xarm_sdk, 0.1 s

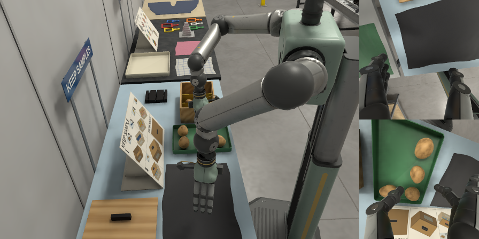R 450 -40 145, -7 11 -99, -53 84 13, 65, tips 0 -42 145, 23 101 130, 0 40 147, -23 102 130. L 348 440 229, 0 0 -100, 0 -100 0, 126, tips 0 76 145, 23 -74 147, 0 -74 147, -23 -74 147. Base. Camera 241 1103 1052, 22 -77 -60, -97 -23 -5
right.set_servo_cartesian([450.2, -39.5, 144.8, 172.3, 0.1, -147.5])
right.set_gripper_position(438)
right.move_thumb(0.0, -42.3, 145.0)
right.move_index(23.0, 101.4, 130.4)
right.move_middle(0.0, 40.4, 146.6)
right.move_ring(-23.0, 102.0, 129.6)
left.set_servo_cartesian([348.2, 440.2, 229.0, 179.9, 0.1, 0.0])
left.set_gripper_position(850)
left.move_thumb(0.0, 75.7, 144.9)
left.move_index(23.0, -74.1, 146.5)
left.move_middle(0.0, -74.1, 146.5)
left.move_ring(-23.0, -74.1, 146.5)
base.move(0.0, 0.0, 0.0)

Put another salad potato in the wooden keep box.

right.set_servo_cartesian([449.6, -33.3, 145.1, 172.2, 0.4, -147.9])
right.set_gripper_position(442)
right.move_thumb(0.0, -43.1, 145.0)
right.move_index(23.0, 103.1, 128.7)
right.move_middle(0.0, 40.7, 146.7)
right.move_ring(-23.0, 102.3, 129.3)
left.set_servo_cartesian([348.1, 439.8, 229.4, 179.9, 0.0, 0.0])
